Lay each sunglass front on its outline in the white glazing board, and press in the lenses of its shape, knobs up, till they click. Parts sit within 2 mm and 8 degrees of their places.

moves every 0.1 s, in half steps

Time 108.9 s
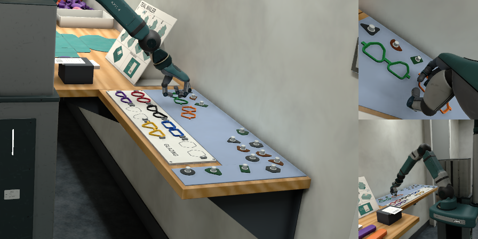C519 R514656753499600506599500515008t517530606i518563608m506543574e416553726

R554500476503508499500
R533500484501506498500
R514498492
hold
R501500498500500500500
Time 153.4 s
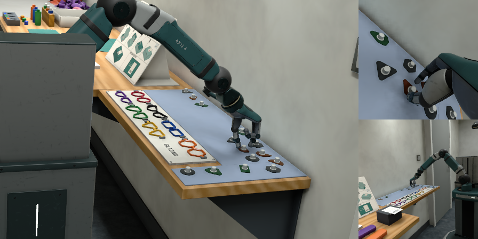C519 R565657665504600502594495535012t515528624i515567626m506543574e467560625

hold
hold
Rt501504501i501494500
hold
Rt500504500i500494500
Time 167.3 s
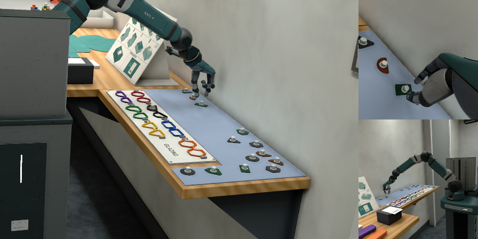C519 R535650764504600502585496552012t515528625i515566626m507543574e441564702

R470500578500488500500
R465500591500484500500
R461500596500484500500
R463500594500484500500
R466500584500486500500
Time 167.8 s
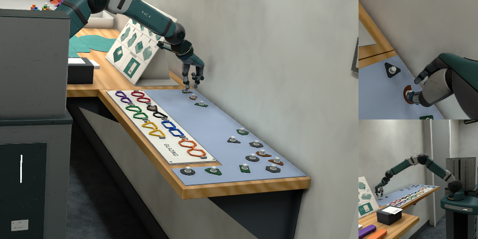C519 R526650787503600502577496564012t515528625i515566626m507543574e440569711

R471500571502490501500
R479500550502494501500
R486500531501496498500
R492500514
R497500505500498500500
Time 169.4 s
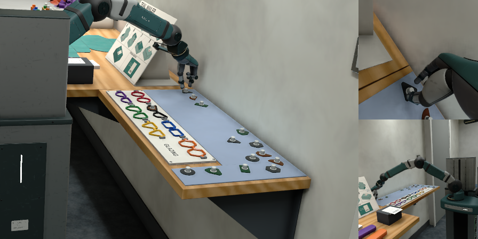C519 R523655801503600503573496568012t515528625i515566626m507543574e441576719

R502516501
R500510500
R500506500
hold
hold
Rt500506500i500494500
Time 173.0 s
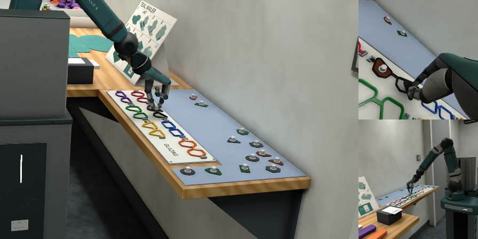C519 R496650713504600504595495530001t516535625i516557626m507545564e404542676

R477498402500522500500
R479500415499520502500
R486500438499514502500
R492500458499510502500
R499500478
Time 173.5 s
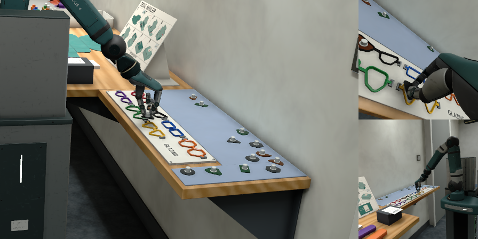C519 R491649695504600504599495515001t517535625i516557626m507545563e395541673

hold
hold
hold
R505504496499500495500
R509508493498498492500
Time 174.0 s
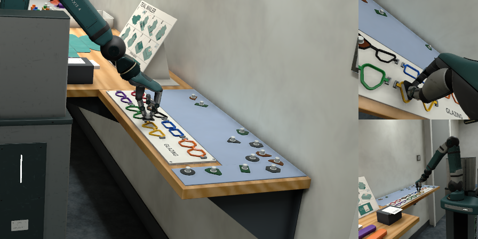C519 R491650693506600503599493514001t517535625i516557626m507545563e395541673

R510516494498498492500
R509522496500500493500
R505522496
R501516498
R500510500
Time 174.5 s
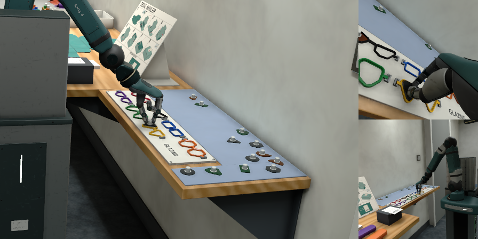C519 R493655692510599503598490515001t517535625i516557626m507545563e400541673

Rt500507498i501493497
R500502500t500502499i500498499
Rt500499500i500501500
Rt500497500i500503500
Rt500495500i500505500
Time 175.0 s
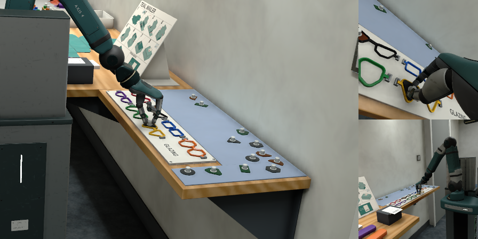C519 R493655693510599503598490515005t517532625i516559626m507545563e401541673

Rt499491499i499510499m500500502
Rt499495499i499507499m500499507
Rt499498500i499504500m500500506
R500498500t499501500i499500500m500500503
R500492500m500500502
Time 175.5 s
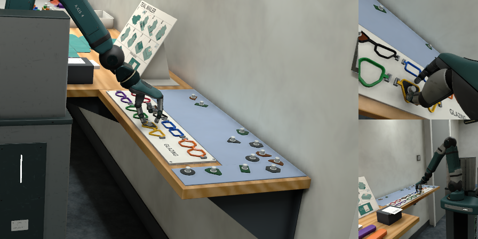C519 R493655692510599503598490515014t515527625i515567626m507544569e401541673

R500486500m499500502
R504482500
R512482500i500499500m500500502
R521488501m500500502
R525496501m500500502
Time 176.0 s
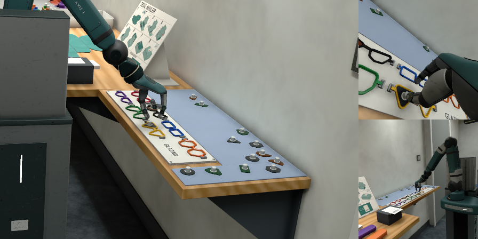C519 R496651693510599502598490515013t515527624i515566626m506544572e399541673

R518502501m500500502
R509502501m500500502
R503508499
R500514500
R500518500
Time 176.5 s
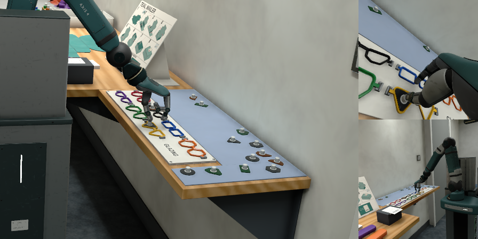C519 R498653693510599502598490515013t515527624i515566626m506544574e403542674

R498518499500500500500
R500522500
R500522500
hold
R501522498
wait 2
R503516499t501499501
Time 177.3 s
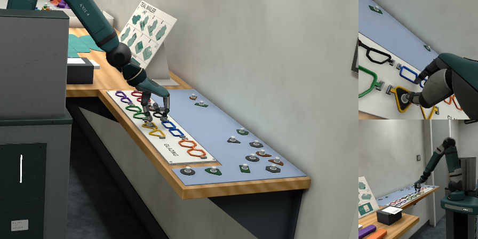C519 R498653693509600502598491514011t515529624i515566626m506544574e403542674

R503510499
R501500498t501499502
R499490497
R496484491500502500500t501499501
R488482481499504502500
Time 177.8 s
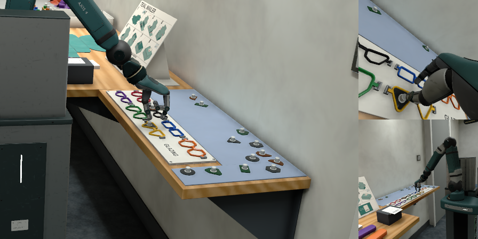C519 R497651692509600502599491514013t516527626i515566626m506544574e401542673

R478490463498508503500t500500499
R469496451497510505500
R472500453499510506500
R480502467499508506500
R492502481
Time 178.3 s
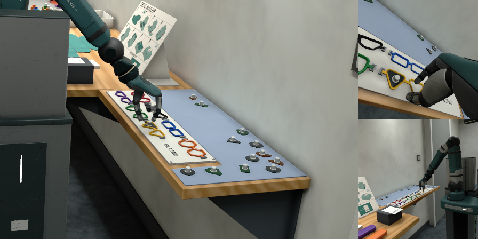C519 R491650682505600500600495506013t516527625i515566626m506544574e394541672

hold
hold
hold
hold
B494500500
B484500500
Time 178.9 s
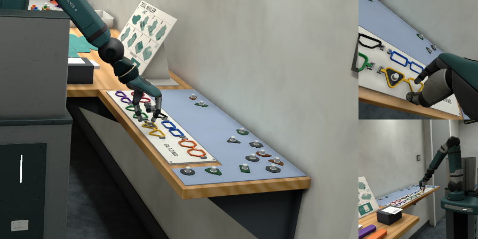C519 R491650681504600500600496506013t516527625i515566626m506544574e394541671

B471500500
B460500500
R500500500 B451500499
B443500499
B438500499
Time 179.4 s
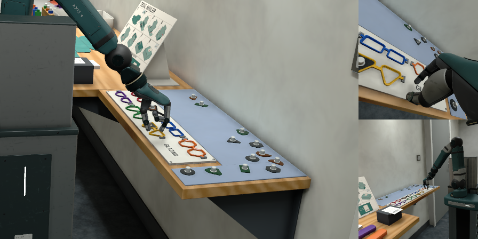C519 R499650660504600500600496506013t516527625i515566626m506544574e402541651

B435500499
B434500499
B434500500
B438500500
B444500500
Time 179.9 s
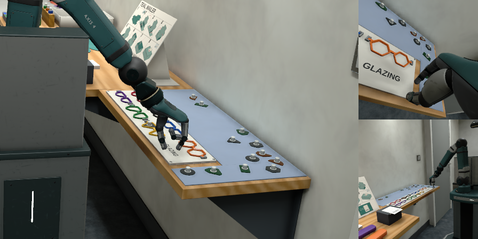C519 R511650628504600500600496506013t516527625i515566626m506544574e414541619

B452500499
B461500499
B472500499
B483500500
hold
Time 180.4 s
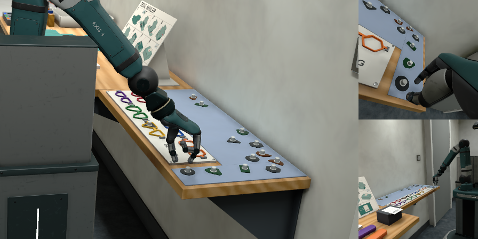C519 R518650610504600500600496506013t516527625i515566626m506544574e421541601

hold
hold
hold
hold
hold
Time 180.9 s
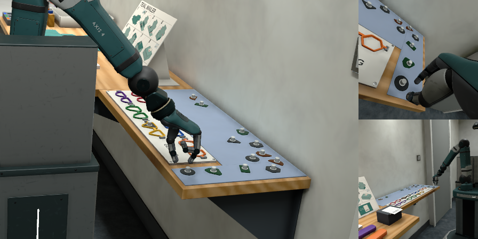C519 R518650610504600500600496506013t516527625i515566626m506544574e421541601

R504500505
R510502511500498500500
R517506519500494500500
R521510524500494500500
R515518521500494500500
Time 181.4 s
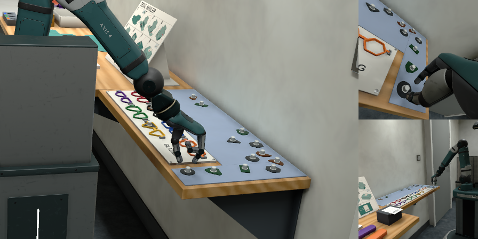C519 R522652614504600500600496509013t516527625i515566626m506544574e425541601

R510522515
R505524508
R502520504
R499516502
R500508500
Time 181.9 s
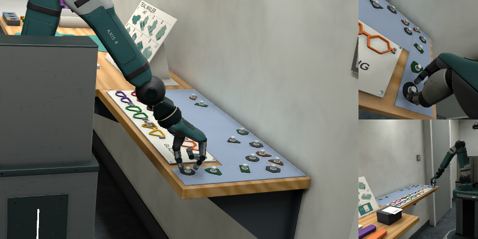C519 R523657615504600500599496510013t516527625i515566626m506544574e432542602

R500504500
hold
hold
Rt499506500i500494500
hold
Ri501494500
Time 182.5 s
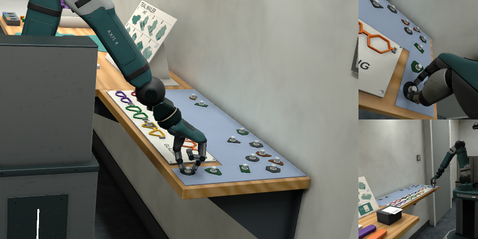C519 R523657615504600500599496510007t515531625i515562626m506544574e432542602

Rt500505500i501494500
Rt500505500i501494500
Rt500501499i500498499
Rt501505498i501495498m500500499
Rt501508497i501492497m500500497
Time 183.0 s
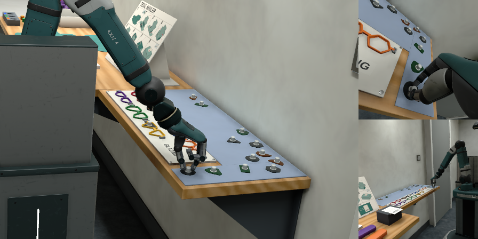C519 R523657615504600500599496510003t515533625i516558626m506544574e432542602

hold
R500492500m500500497
R500482500m500500497
R500468504500498500500m500500497
R497462512500496500500m500500497
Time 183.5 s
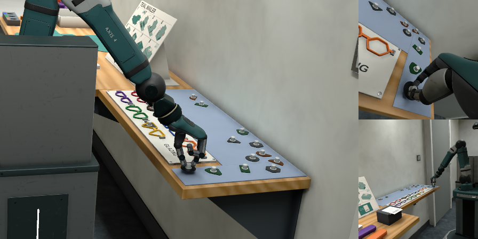C519 R523654616504600500599496511002t515534624i516558626m506544569e429541602

R490470532500492500500
R486484555500486500500m500500497
R482494578500478500500
R476498595500474500500
R472500605500472500500m500500497
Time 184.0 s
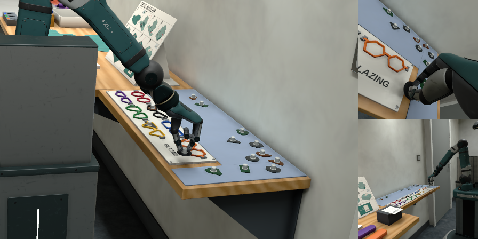C519 R519649631504600501597496526002t515534624i516558626m507544566e424541602

R471500611502470501500
R472500614502470501500
R472500614502470501500
R470500613502472501500
R469500614503472499500
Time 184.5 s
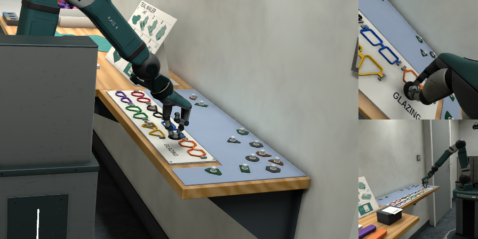C519 R512649658504600501586496550002t515534624i516558626m507544563e428542606

R469500614502472501500
R470500613502474501500
R470500613502476501500
R467500613503476499500
R467500613503476499500
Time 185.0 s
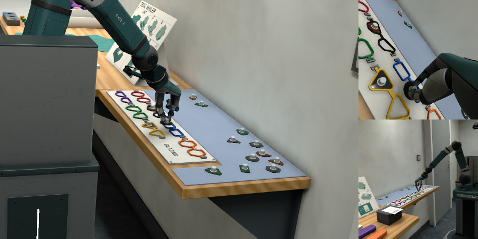C519 R505649687503600502572496569002t515534624i516558626m507544563e434544615

R468502612502478501500
R469502610502480501500
R468500612502480501500
R468500612502482501500
R469500610503482499500
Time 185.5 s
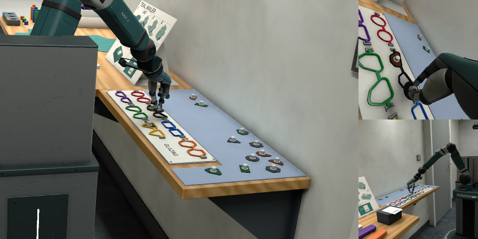C519 R498649715503600503558496581002t515534624i516558626m507544563e439548629

R469500610503484499500
R469500610500484500500
R469502610500484500500
R470502605503486499500
R473500596503488499500
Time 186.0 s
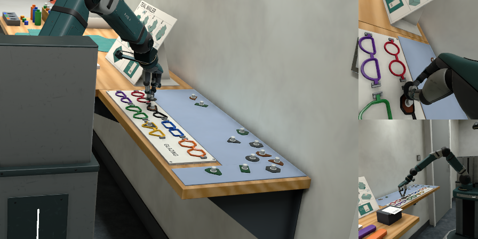C519 R490649743502600503546496589002t515534624i516558626m507544563e442557645

R477498582502490501500
R483500560502494501500
R487500537503496499500
R495500516
hold
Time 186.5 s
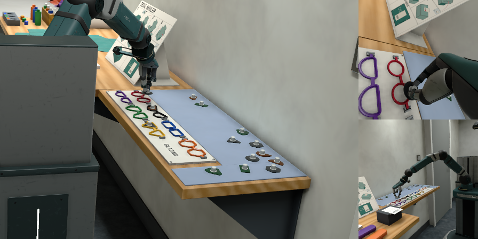C519 R487649757503600504541495591002t515534624i516558626m507544563e443564653

R499500502
hold
R498500499
R492504498501498498500
R488510497500494496500
R487518499500494496500
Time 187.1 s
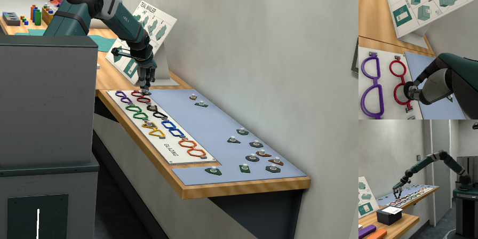C519 R485650757504600504539494592002t515534624i516558626m507544563e442563653

R489524498
R494522499
R497516501
R499510502
R500506500t500505499i501494498
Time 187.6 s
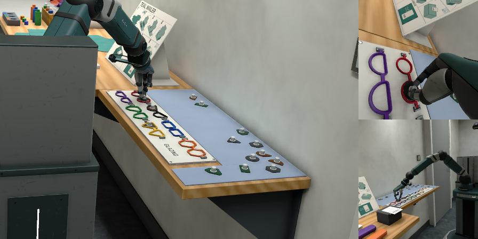C519 R484655757504600505538494592002t515534624i516558626m507544563e442564654

Rt500502500i500498500
Rt500499500i500501500
Rt500497500i499503500
Rt500495500i499505500
Rt500493500i499508500m500500502
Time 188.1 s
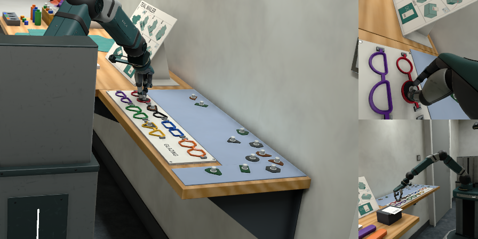C519 R484655757504600505538494592006t515531625i515561626m507544563e442564654

Rt501497500i500506500m500499507
Ri500503500m500500506
Rm500500503
Rm500500502
Rm500500502
R500492500
